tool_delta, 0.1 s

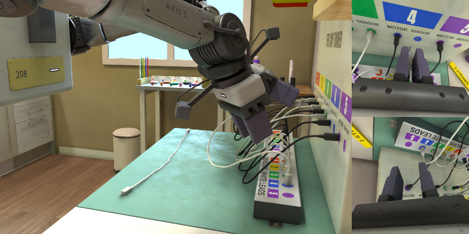R 141 151 568, 44 89 13, -29 0 96, 30. L 241 109 690, 87 42 -27, -30 0 -95, 10. Base. Camera 323, 0 22 98, 100 -1 0

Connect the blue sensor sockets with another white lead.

R518489492500500500500 L489522524500500500490
